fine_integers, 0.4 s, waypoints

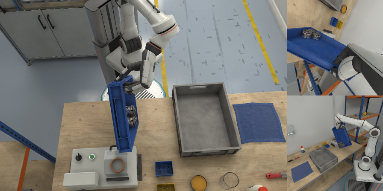R 376 -360 452, -59 -72 -37, 76 -32 -57, 0, tips 23 52 175, 28 71 178, 6 71 176, -18 71 173, -37 76 155. Camera 811 -653 1246, -35 35 -87, 74 67 -3
37600,-36012,45189,17913,17470,-16807,0,2294,5193,17491,2846,7089,17815,584,7149,17640,-1803,7123,17332,-3732,7602,15494

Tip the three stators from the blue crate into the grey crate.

42893,-28470,49189,15245,18716,-15762,0,2573,8336,16176,2754,4657,16715,629,6539,17332,-1694,6522,17034,-3814,7494,15427
